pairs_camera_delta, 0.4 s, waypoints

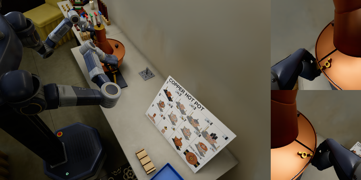R -144 -136 1109, 2 61 79, 91 -34 23, 8, tips 16 30 124, 16 61 124, 7 44 66, -10 41 58, -22 40 53. L -276 -362 1291, 2 61 79, -91 33 -23, 9, tips 16 -28 124, 16 -60 125, 6 -44 66, -10 -41 58, -21 -39 53. Base. Camera 1741, -1 -62 -79

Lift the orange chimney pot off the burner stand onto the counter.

R: position x=+4 y=-28 z=-59 rotation rx=+0.0 ry=+0.1 rz=+0.0 grip=-8 thumb thumb_x=+2 thumb_y=+20 thumb_z=-7 index index_x=+2 index_y=-17 index_z=-6 middle middle_x=+0 middle_y=+0 middle_z=-3 ring ring_x=+0 ring_y=+0 ring_z=-2 little little_x=+0 little_y=+1 little_z=-2 | L: position x=+5 y=-29 z=-60 rotation rx=+0.0 ry=+0.2 rz=+0.0 grip=-9 thumb thumb_x=+2 thumb_y=-21 thumb_z=-7 index index_x=+3 index_y=+20 index_z=-8 middle middle_x=+0 middle_y=-1 middle_z=-3 ring ring_x=-1 ring_y=-1 ring_z=-2 little little_x=+0 little_y=-1 little_z=-1 | base forward=+0 left=+0 turn_left=+0.0
